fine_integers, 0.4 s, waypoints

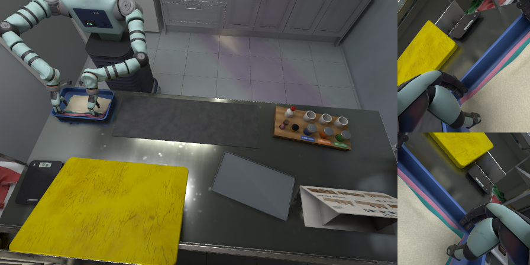R 623 -108 42, 0 -1 -100, 100 -1 0, 42, tips 13 12 104, 18 67 106, 3 67 105. L 621 85 40, 0 0 -100, -100 0 0, 42, tips 13 -12 104, 18 -67 105, 3 -67 105. Base. Camera 1202 717 1055, -44 -3 -90, -9 100 1
62282,-10791,4195,22250,22106,-95,4183,1283,1249,10441,1785,6708,10560,347,6678,10521,62099,8519,4038,-22212,22205,32,4214,1291,-1224,10421,1783,-6691,10514,328,-6705,10520,0,0,0

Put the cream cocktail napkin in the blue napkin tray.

62311,-11050,6733,22245,22100,-95,4463,1293,1086,10435,1781,6832,10552,351,6795,10514,62527,8726,6778,-22195,22203,16,4482,1300,-1060,10415,1779,-6801,10508,332,-6812,10513,1,-1,0
